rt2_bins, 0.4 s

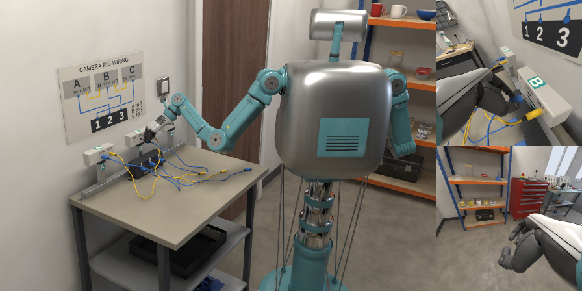R 430 -369 213, 55 15 -82, 26 -97 0, 10, tips 18 30 107, 17 65 108, 7 44 74. L 205 730 161, 26 38 -89, 82 -57 0, 4, tips 18 -33 125, 18 -59 126, 7 -45 62. Base. Camera -1486 537 860, 92 -6 -39, -6 -100 2

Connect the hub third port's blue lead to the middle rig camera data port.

0 128 128 128 128 128 128 230 128 128 128 128 128 128 128 128 128 128 129 128 128 128 128 255 127 134 130 126 123 130 128 128 128 128 128 128
